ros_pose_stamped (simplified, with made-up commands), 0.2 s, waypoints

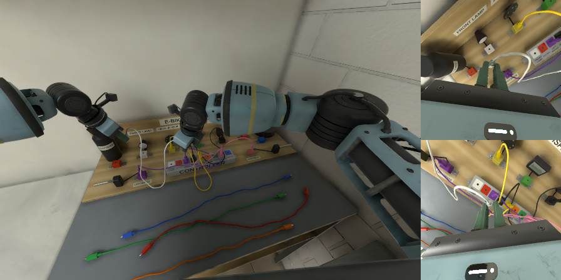R 530 60 161, 31 25 -92, 84 -53 14, 12. L 582 302 179, 38 -14 -92, -60 -79 -12, 12. Base. Head -4 40. Camera 136 -6 522, 76 -5 -64, -7 -100 0
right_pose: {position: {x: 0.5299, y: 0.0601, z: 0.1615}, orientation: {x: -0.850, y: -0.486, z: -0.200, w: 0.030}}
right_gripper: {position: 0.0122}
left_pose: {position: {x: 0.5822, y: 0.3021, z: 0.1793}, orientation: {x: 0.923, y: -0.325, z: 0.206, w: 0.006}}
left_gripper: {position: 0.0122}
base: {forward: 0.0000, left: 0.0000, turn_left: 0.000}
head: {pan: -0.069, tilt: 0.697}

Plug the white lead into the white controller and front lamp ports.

right_pose: {position: {x: 0.5322, y: 0.1008, z: 0.1459}, orientation: {x: -0.860, y: -0.441, z: -0.246, w: 0.075}}
right_gripper: {position: 0.0002}
left_pose: {position: {x: 0.6108, y: 0.2969, z: 0.1617}, orientation: {x: 0.922, y: -0.285, z: 0.260, w: 0.038}}
left_gripper: {position: 0.0002}
base: {forward: -0.0004, left: -0.0001, turn_left: 0.000}
head: {pan: -0.071, tilt: 0.695}
